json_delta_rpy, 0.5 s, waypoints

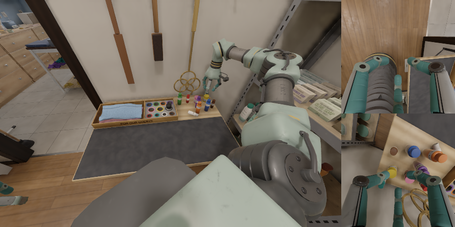R 456 -615 123, 0 1 -100, 57 82 1, 44, tips 0 -30 147, 26 15 146, -26 15 147. L 389 300 145, 18 1 -98, 98 1 18, 48, tips 0 32 147, 27 -16 147, -28 -16 147. Base. Head -36 46. Camera 90 -48 546, 56 -40 -72, -58 -81 0

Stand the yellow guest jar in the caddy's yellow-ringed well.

{"right": {"position": {"x": 18.4, "y": -23.0, "z": -21.5}, "rotation": {"roll": -0.4, "pitch": 0.0, "yaw": -13.1}, "thumb": {"thumb_x": 0.0, "thumb_y": -0.1, "thumb_z": 0.0}, "index": {"index_x": -0.6, "index_y": -0.4, "index_z": 0.0}, "middle": {"middle_x": -0.1, "middle_y": 0.5, "middle_z": -0.1}}, "left": {"position": {"x": -0.3, "y": 0.7, "z": -0.1}, "rotation": {"roll": -0.1, "pitch": 0.0, "yaw": 0.0}, "thumb": {"thumb_x": 0.0, "thumb_y": 0.2, "thumb_z": 0.0}, "index": {"index_x": 0.0, "index_y": 0.2, "index_z": 0.1}, "middle": {"middle_x": 1.4, "middle_y": 1.6, "middle_z": -0.2}}, "base": {"forward": -0.1, "left": -0.1, "turn_left": 0.0}}
